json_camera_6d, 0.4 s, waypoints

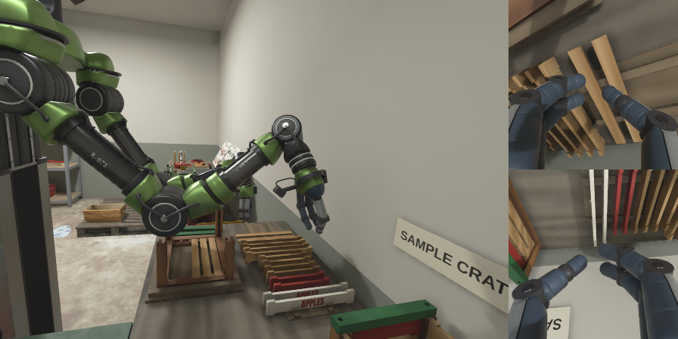R 151 137 617, 22 93 29, -28 -23 93, 12, tips 0 -15 145, 12 14 146, -12 14 146. L -29 202 1041, 0 100 1, 25 -1 97, 18, tips 0 18 145, 12 -17 146, -12 -17 146. Base. Camera 490, 6 -98 -18
{"right": {"position": [0.151, 0.137, 0.617], "rotation": [-0.934, 0.285, -0.216, -0.285, -0.228, 0.931], "gripper": 0.012, "thumb": [0.000, -0.015, 0.145], "index": [0.012, 0.014, 0.146], "middle": [-0.012, 0.014, 0.146]}, "left": {"position": [-0.029, 0.202, 1.041], "rotation": [-0.969, -0.002, 0.248, 0.248, -0.015, 0.969], "gripper": 0.018, "thumb": [0.000, 0.018, 0.145], "index": [0.012, -0.017, 0.146], "middle": [-0.012, -0.017, 0.146]}, "base": [0.000, 0.000, 0.000]}

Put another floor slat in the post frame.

{"right": {"position": [0.151, 0.137, 0.616], "rotation": [-0.934, 0.284, -0.216, -0.285, -0.228, 0.931], "gripper": 0.013, "thumb": [0.000, -0.015, 0.146], "index": [0.012, 0.014, 0.146], "middle": [-0.012, 0.014, 0.146]}, "left": {"position": [0.039, 0.245, 1.079], "rotation": [-0.977, -0.007, -0.214, -0.210, -0.150, 0.966], "gripper": 0.018, "thumb": [0.000, 0.018, 0.146], "index": [0.012, -0.016, 0.146], "middle": [-0.012, -0.016, 0.146]}, "base": [0.000, 0.000, 0.000]}
